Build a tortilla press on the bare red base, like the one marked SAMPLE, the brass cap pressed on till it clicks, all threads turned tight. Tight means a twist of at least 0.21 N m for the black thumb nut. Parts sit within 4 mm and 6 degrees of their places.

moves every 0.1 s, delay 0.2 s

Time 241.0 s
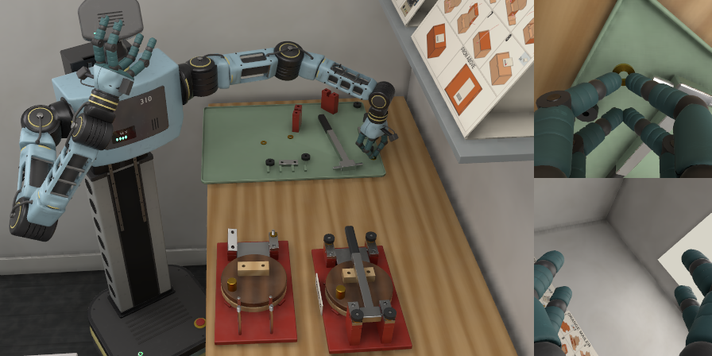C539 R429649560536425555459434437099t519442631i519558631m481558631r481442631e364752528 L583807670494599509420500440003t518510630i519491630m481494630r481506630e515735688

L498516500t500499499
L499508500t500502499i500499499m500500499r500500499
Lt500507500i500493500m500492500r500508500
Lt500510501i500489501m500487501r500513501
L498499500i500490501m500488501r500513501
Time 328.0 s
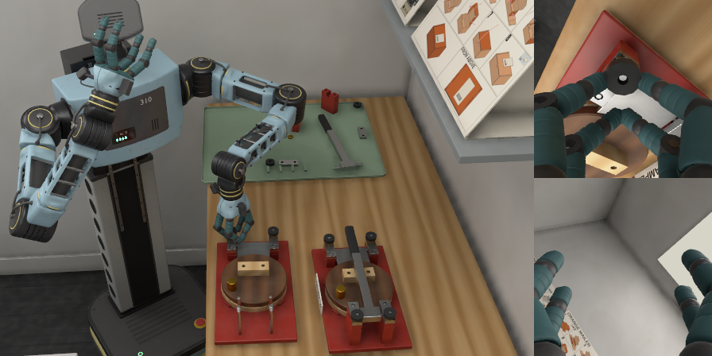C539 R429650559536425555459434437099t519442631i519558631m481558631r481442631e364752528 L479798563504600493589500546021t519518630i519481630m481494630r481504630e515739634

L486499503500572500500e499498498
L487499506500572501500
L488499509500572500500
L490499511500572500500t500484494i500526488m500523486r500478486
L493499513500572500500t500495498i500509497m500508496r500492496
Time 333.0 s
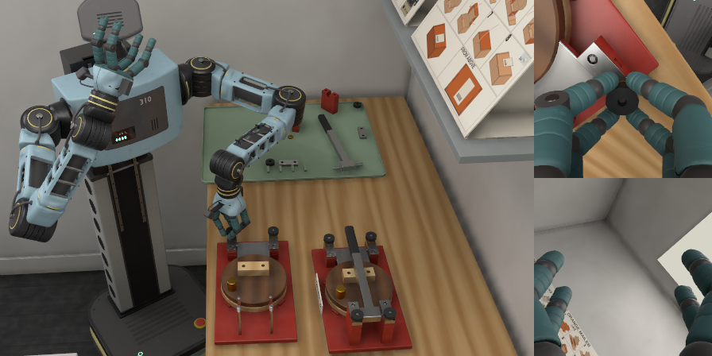C539 R429649560535425555459434437099t519442631i519558631m481558631r481442631e364752528 L476798568500600500437500578006t519510631i519488631m481489631r481511631e515741635

L499500501500572500500t499501499m500500499
L499500501500572500500
L499499501500572500500
L499499501500573500500e499495497
L499499501500573500500
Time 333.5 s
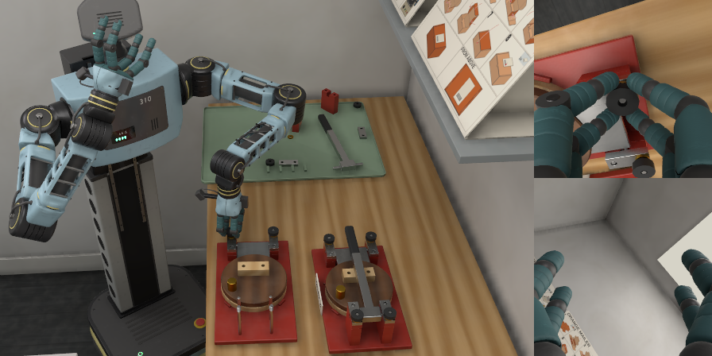C539 R429649559535425555459434437099t519442631i519558631m481558631r481442631e364752528 L477799568500600500541500591006t518511630i519489631m481489631r481511631e515740635

L499499501500573500500
L499499501500572500500
L499499501500572500500t500500501e499496497
L499499501500572500500m500501501
L499499501500573500500
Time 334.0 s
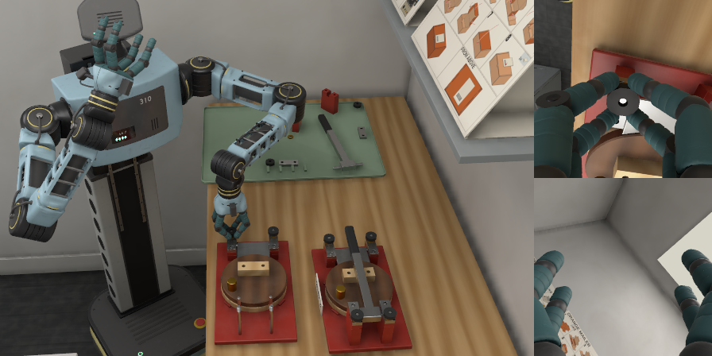C539 R429649559535425555459434437099t519442631i519558631m481558631r481442631e364752529 L476799568499600500600501504007t518512631i519489631m481489631r481511631e515738634

L499500501500573500500t500499500
L500500501500573500500e500497499
L500500501500572500500
L500499501500572500500t500505500i500495500m500494500r500505500
L499499501499572500500t500506499m500492499r500507499
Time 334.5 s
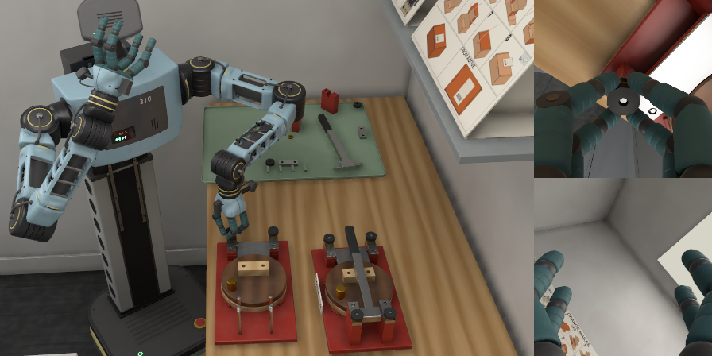C539 R429649560535425555459434437099t519442631i519558631m481558631r481442631e364752528 L476799568499600501548501412006t519511631i519489631m481490631r481511631e515737634

L499500501499564500500t500506499m500492499r500505499e499497498
L500500501500524500500t500502500m500496500r500502500
L500500501500477500500m500499500
L500500501500444500500m500501500
L499499501500431499500e500503500
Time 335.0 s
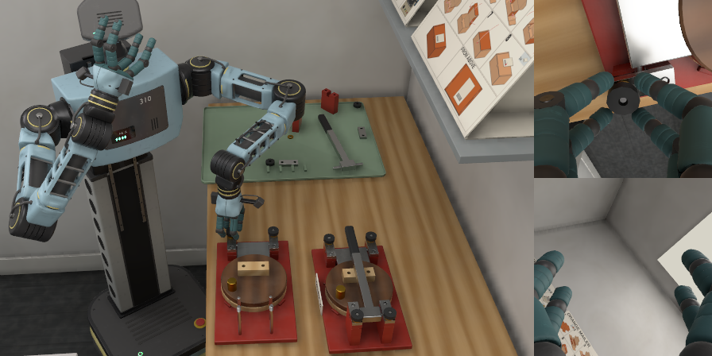C539 R429649560535425555459434437099t519442631i519558631m481558631r481442631e364752529 L476799568500600501490501400017t519517631i519484631m481482631r481516631e515736634

L499499501500428499500
L499499501500427500500e499500498
L499500501500427500500
L500500501500428500500
L500499501500428500500
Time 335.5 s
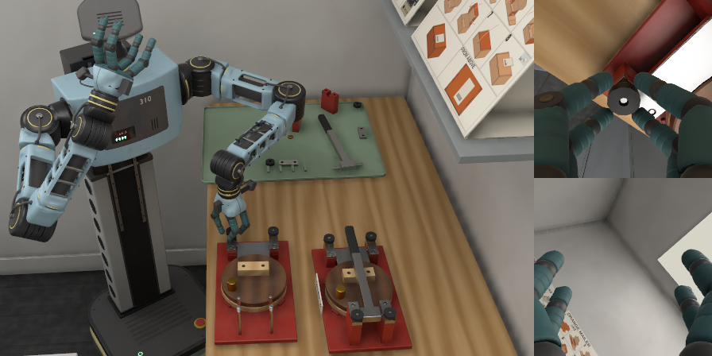C539 R429649560535425555459434437099t519442631i519558631m481558631r481442631e364752528 L476799568500600500583500445017t519517631i519484631m481483631r481516631e515737634

L500499501500428500500e500502500
L499500501500427500500
L499500501500427500500
L499500501500427500500
L500499501500428500500e500501500
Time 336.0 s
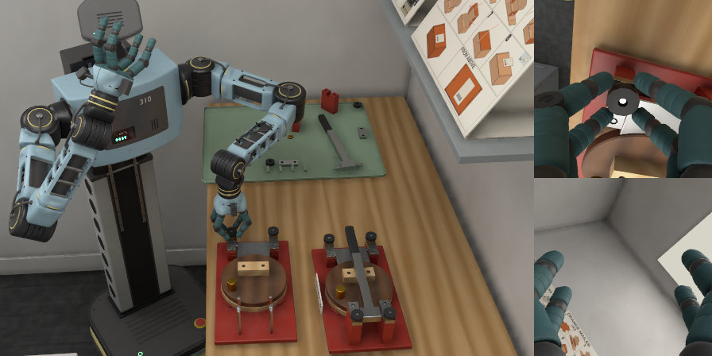C539 R429649560535425555459434437099t519442631i519558631m481558631r481442631e364752528 L476799569500600500587500550017t519517631i519484631m481483631r481516631e515739634

L500499501500428500500
L500499501500428500500
L499500501500427500500
L499500501500427500500e499504499
L499499501500428500500
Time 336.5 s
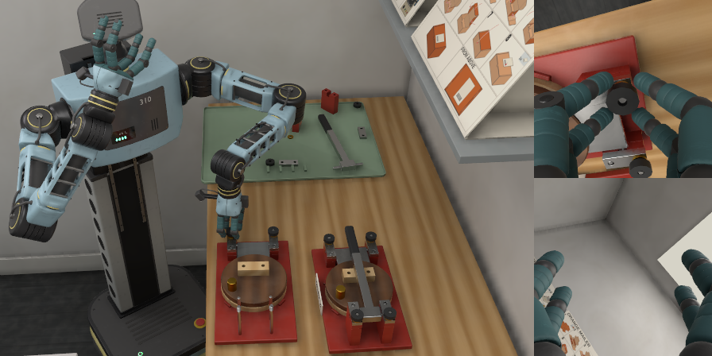C539 R429649560535425555459434437099t519442631i519558631m481558631r481442631e364752528 L477799569500600500494500600017t519517631i519484631m481483631r481516631e515740635

L500499501500428499500
L500500501500428499500e499501498
L500500501500427499500
L499499501499427500500
L499499501499428500500t500495500i500505500m500504500r500495500
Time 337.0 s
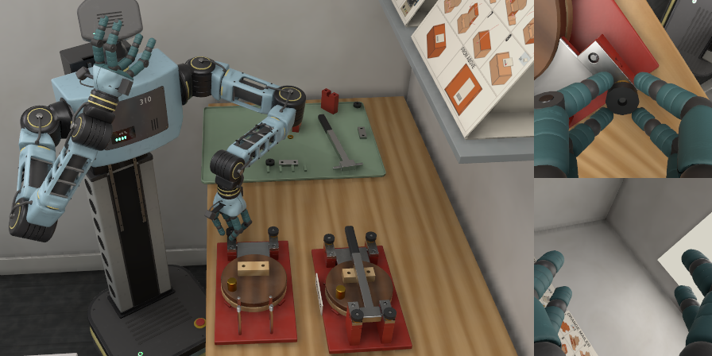C539 R429649560535425555459434437099t519442631i519558631m481558631r481442631e364752528 L477799568500600500408500540017t519517631i519484631m481483631r481516631e515741634

L499499501500428500500
L499500501500432500500t500495500m500504501r500495500e499503499
L499500501500452500500t500498499i500503499m500501500r500498499
L500500501500475500500t500494498i500509496m500508497r500491497
Lt500491496i500514494m500514494r500486494
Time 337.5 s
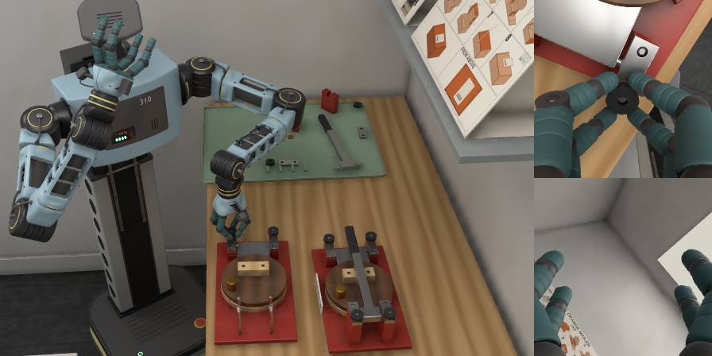C539 R429649559535425555459434437099t519442631i519558631m481558631r481442631e364752528 L476799568500600500418500443006t519511631i519489631m481487631r481511631e515743635

Lt500500501i500499501m500501501r500500501
Lt500503501i500496501r500503501
L499499501500504499500t500503502m500497502
L499499501500525500500i500497501m500498501
L499499501500548500500m500499500r500502501
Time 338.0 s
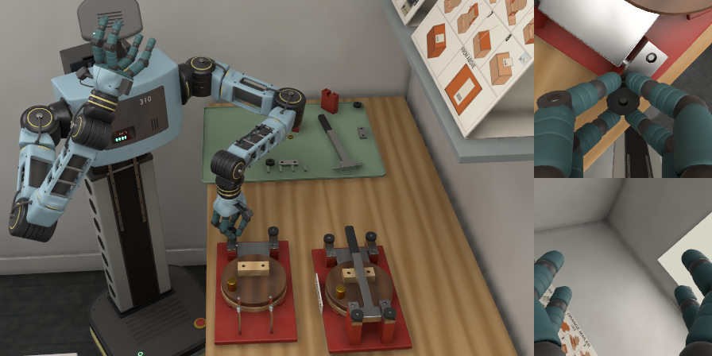C539 R429649560535425555459434437099t519442631i519558631m481558631r481442631e364752528 L477799568500600500422500438005t519511631i519490631m481490631r481510631e515743635

L500500501500564500500
L500500501500570500500t500499499r500499500e501495500
L499500501500569500500i500501500r500499500
L499500501500548500500
hold
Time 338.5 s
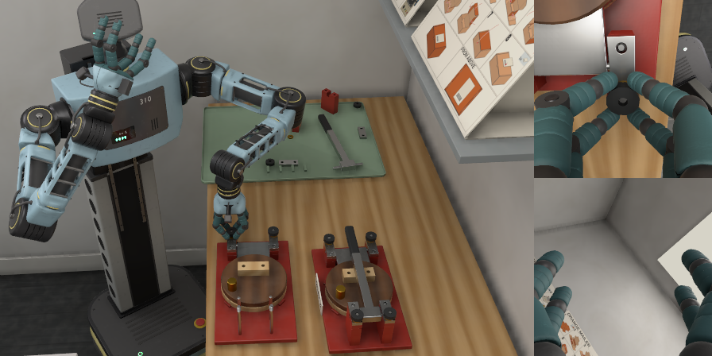C539 R429649560535425555459434437099t519442631i519558631m481558631r481442631e364752528 L476799568500600500402500521007t519511631i519488632m481489631r481511632e515742634

L500499501t499500500
Li500501499
Li500502499
hold
L499499501500502500500
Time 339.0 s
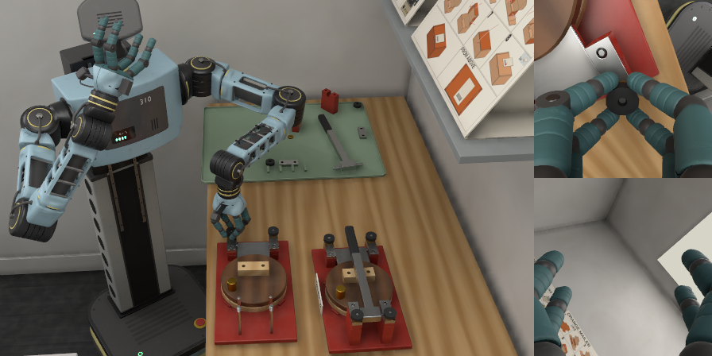C539 R429649559535425555459434437099t519442631i519558631m481558631r481442631e364752528 L476799568500600500409500541006t519511631i519489631m481489631r481511632e515741634

L499500501500519500500
L500500501500542500500
L500500501500559501500
L500499501500567501500m500501500e500496499
L499499501500569500500
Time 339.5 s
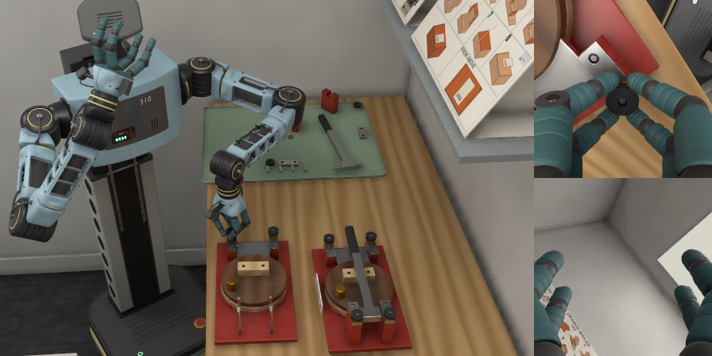C539 R429649560535425555459434437099t519442631i519558631m481558631r481442631e364752528 L476799568500600500432500573006t518511631i519489631m481489631r481511632e515741634

L499500501500569500500
L499500501500569500500
L499500501500570500500e500496499
L499499501500570500500
L499499501500570500500
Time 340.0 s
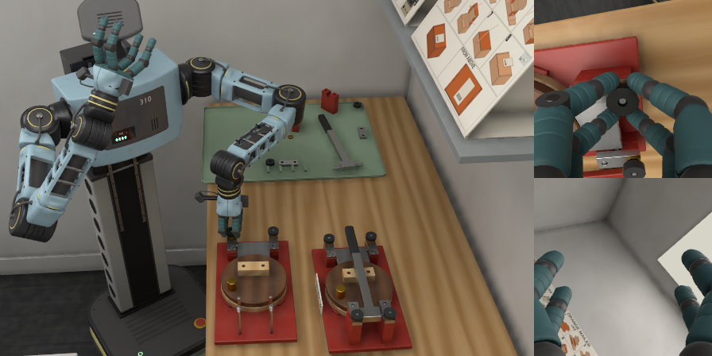C539 R429649560535425555459434437099t519442631i519558631m481558631r481442631e364752528 L477799568500600500530500595006t518511631i519489631m481489631r481511632e515740634

L499500502500569500500
L499500502500569500500e500496499
L499500501500569500500i500501500m500500499
L499499501500570500500i500500499
L499499501500570500500t500499499i500499500r500500499
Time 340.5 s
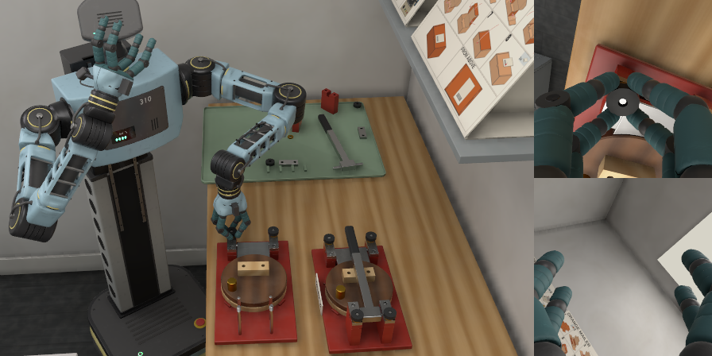C539 R429650559535425555459434437099t519442631i519558631m481558631r481442631e364752528 L476799568500600500598500521006t518511631i519489631m481490631r481511632e515738635

L499499501500570500500i500499500e500497499
L499499501500569500500
L499499502500569500500m500499501r500499500
L499499502500569500500e500495499
L500499501500570500500t500503500i500496500m500494501r500504500
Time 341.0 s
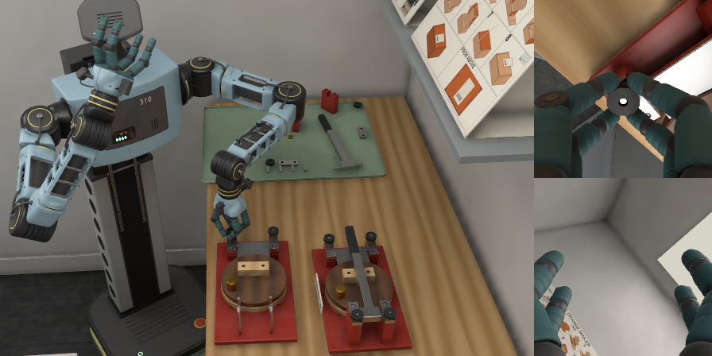C539 R429649560535425555459434437099t519442631i519558631m481558631r481442631e364752528 L476799568499600500566501425006t519511631i519489631m481489630r481511631e515738634

L499499501499570500500t500505500i500495500m500494500r500505499
L499500501499566500500t500506500m500496500r500505499
L499500501499530500500t500503500r500503500
L500500501500484500500r500501500
L500500501500448500500r500499500e499500498
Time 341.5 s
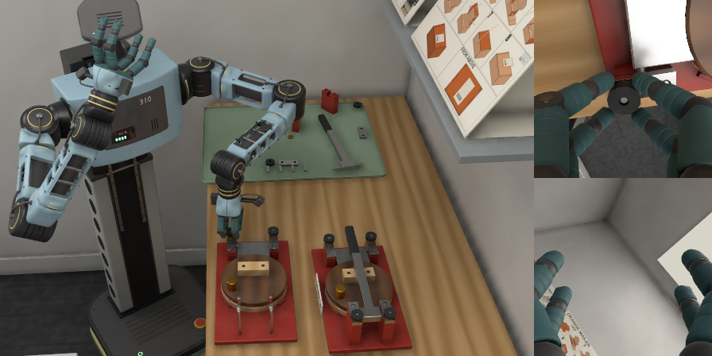C539 R429649560535425555459434437099t519442631i519558631m481558631r481442631e364752528 L476799569500600500478500402016t519517631i519484631m481484631r481517631e515737634

L500499501500432499500
L500499501500428499500
L499499501500428500500
L499500501500428500500e500502500
L499500501500428500500
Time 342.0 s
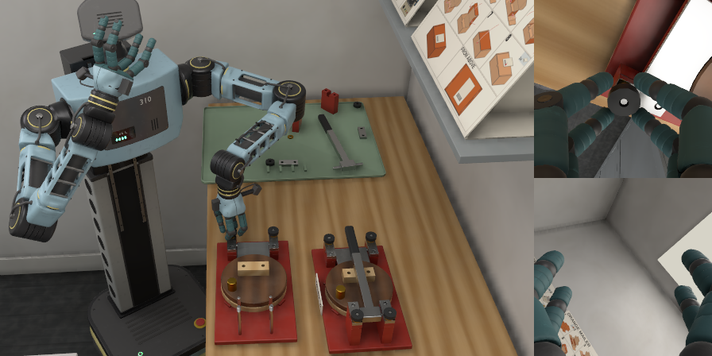C539 R429649560535425555459434437099t519442631i519558631m481558631r481442631e364752528 L477799569500600500565500424017t519517631i519484631m481484631r481516631e515737634

L499500501500427500500
L500499500500427500500
L500499500500428500500e500502500
L500499501500428500500
L499500501500428500500
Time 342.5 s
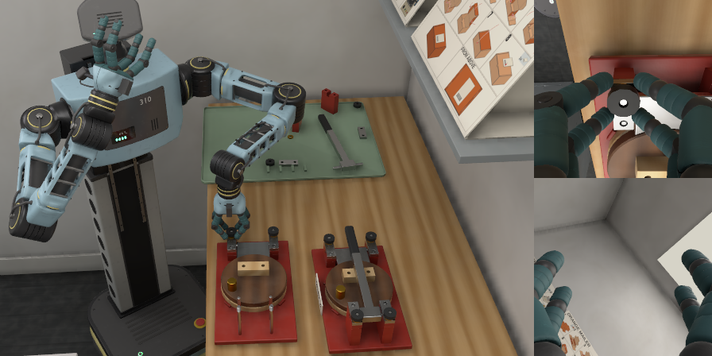C539 R429649560535425555459434437099t519442631i519558631m481558631r481442631e364752528 L477799568500600500597500524017t519517631i519484631m481484631r481516631e515739634

L499500501500427500500e500501500
L499500501500427500500
L500499501500427500500
L500499501500428500500
L500500501500428500500
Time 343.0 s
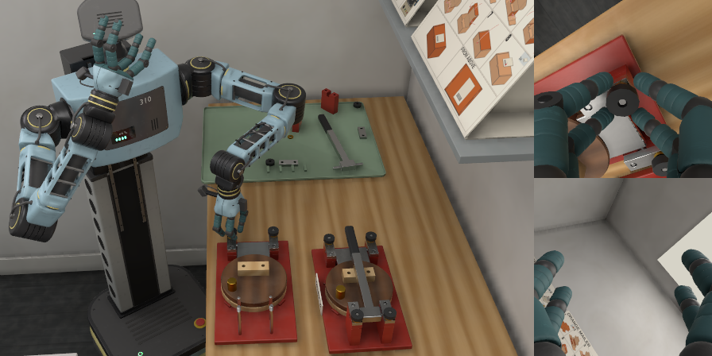C539 R429649560535425555459434437099t519442631i519558631m481558631r481442631e364752528 L476799568500600500521500598017t519517631i519484631m481484631r481516631e515740634

L499500501499428500500e500503501
L499500501500427500500
L499499501500427500500
L500499501500427500500
L500499501500428499500e499503499
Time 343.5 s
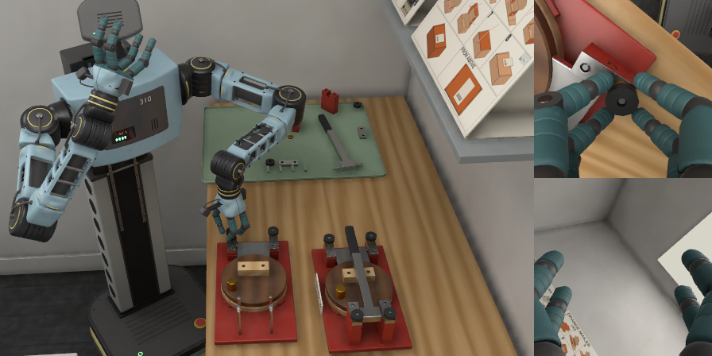C539 R429649560535425555459434437099t519442631i519558631m481558631r481442631e364752528 L476799569500600500422499563017t519517631i519484631m481484631r481516631e515742635

L500500501500428499500t500498500i500503500m500504500r500497500
L499500501500428500500t500496500i500505500m500505500r500496500
L499500501500429500500r500496500e499503499
L499499501500447500500t500496500r500497500
L500499501500471499500t500497499i500506498m500507497r500495498
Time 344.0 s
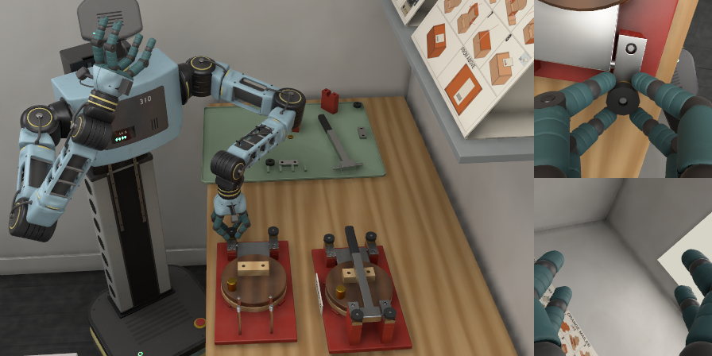C539 R429649560535425555459434437099t519442631i519558631m481558631r481442631e364752528 L476799568500600500409500459010t519513631i519488631m481488631r481513631e515744635

Lt500492497i500513495m500514494r500488495
Lt500491496i500515493m500516493r500486494
L499499501t500494498i500510496m500510496r500491497
L499499501500502500500t500497499i500507497m500506497r500493497
L499499501500520500500t500498500i500505498m500504498r500494498
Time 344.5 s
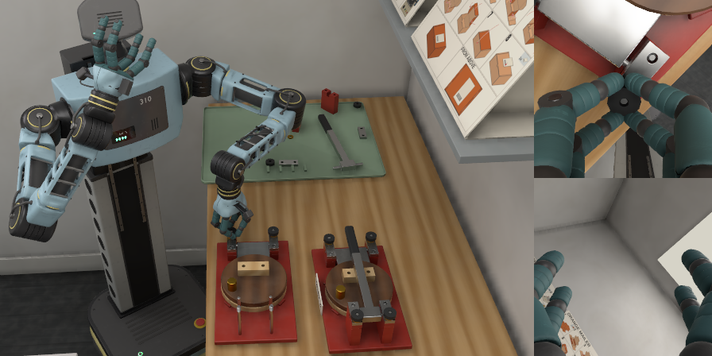C539 R429649560535425555459434437099t519442631i519558631m481558631r481442631e364752528 L477799569500600500422500437000t519508629i519493629m481495629r481508629e515743635

L499499501500544500500i500505498m500503498r500495498
L499499501500562500500t499499500i500504499m500503499r500496499
L499499501500570500500m500503499e500495498
L499500501500572501500i500504498m500502499
L499500501500572501500i500503498m500502499r500497499
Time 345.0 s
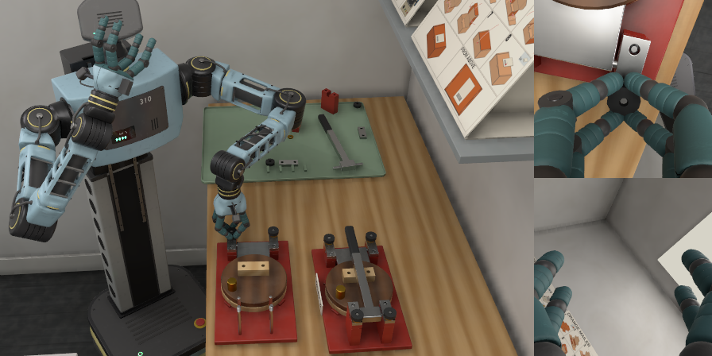C539 R429649559535425555459434437099t519442631i519558631m481558631r481442631e364752528 L477799568500600500400500496000t519509630i519492630m481493630r481508630e515743635

L499500502500572501500t500500501i500502499m500501500r500498500
L499500502500573500500t500501500i500501499m500501500r500499500e500496499
L499500501500573500500i500501500m500499500
L499500501500573500500t500501500i500501500r500501500
L499500501500572500500i500501500e501495500
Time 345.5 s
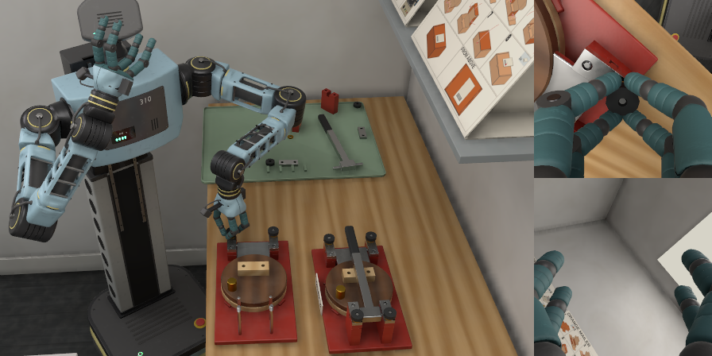C539 R429649559535425555459434437099t519442631i519558631m481558631r481442631e364752529 L477799568500600500452500588002t519509630i519491630m481492630r481508630e515741635

L499500501500572500500i500502499m500501500r500499500
L499500501500572500500t500500501i500503499m500502500
L499500501500573500500t500499500
L499500502500573500500m500501500e500496499
L499500502500572500500t499500500i500501500m500499500r500499500
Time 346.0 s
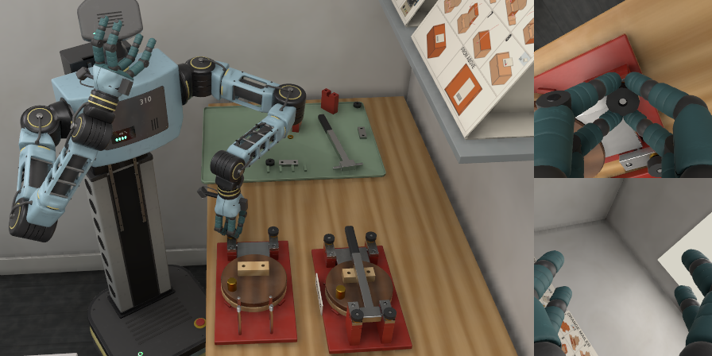C539 R429649559535425555459434437099t519442631i519558631m481558631r481442631e364752528 L477799568500600500557500582002t519509630i519491630m481492630r481508630e515740635

L499500502500572500500t500501500r500500499
L499500501500572500500r500501500
L499500502500573500500i500500499e500496499
L499500502500573500500t500501501m500498501
L500500502500573500500i500501499m500499500r500499500
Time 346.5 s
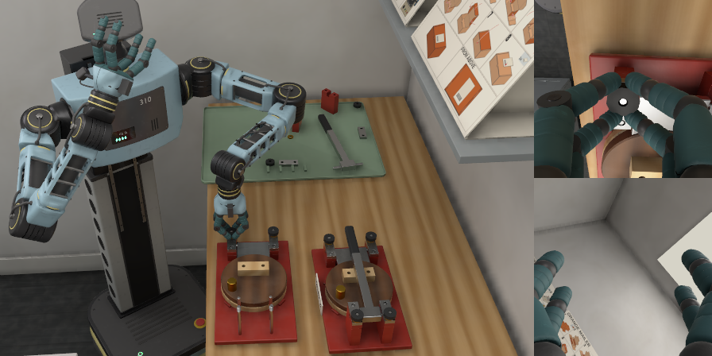C539 R429649559535425555459434437099t519442631i519558631m481558631r481442631e364752528 L476799568500600500599500486003t519509630i519491631m481492630r481509630e515738634

L500500501500572500500t499499500i500502500m500501500r500498500
L500500501500572500500m500500501e500497499
L500500501500572500500t499500500i500501500r500499500
L500500501500573500500t500501500i500499500m500498501r500501500
L499500501499570500500t500504500i500496500m500494500r500504500
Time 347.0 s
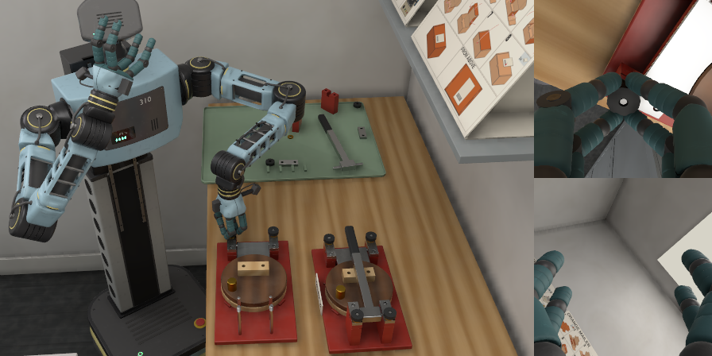C539 R429649560535425555459434437099t519442631i519558631m481558631r481442631e364752528 L476799568499600500532501405003t519510631i519491630m481493630r481509631e515737634

L499500501499533500500t500506500i500494500m500492500r500507500e500499500
L500500501499485499500i500493501m500492501
L500499501500448499500t500505501m500493501
L499499501500433500500t500502500i500498500m500497500e500501500
L499499501500428500500i500499500m500499500
